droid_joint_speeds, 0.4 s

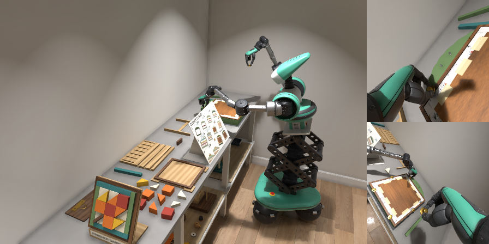R joints 126 56 -54 97 98 -108 23, 450 -239 417, -1 0 -100, 92 40 -1, 2, tips 15 34 125, 16 58 126, 7 45 62, -10 43 56, -22 42 51. L joints 94 12 -67 52 62 -64 14, 735 31 83, 0 -1 -100, -92 39 0, 1, tips 15 -36 125, 16 -59 125, 6 -45 62, -10 -43 56, -22 -42 51. Torso joints 159. Base. Camera -102 2269 1089, 38 -82 -43, -91 -42 0

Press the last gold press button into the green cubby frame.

[0.00, 0.00, 0.00, 0.00, 0.00, 0.00, 0.00, 1.00, 0.000, 0.000, 0.000, 0.000, 0.000, 0.000, 0.000, 0.000, 0.000, 0.000, 0.000, 0.000, 0.000, 0.000, 0.000, -0.02, 0.00, 0.00, 0.00, -0.01, 0.02, 0.00, 1.00, 0.000, 0.000, 0.000, 0.000, 0.000, 0.000, 0.000, 0.000, 0.000, 0.000, 0.000, 0.000, 0.000, 0.000, 0.000, 0.000, 0.000, 0.000, 0.000]
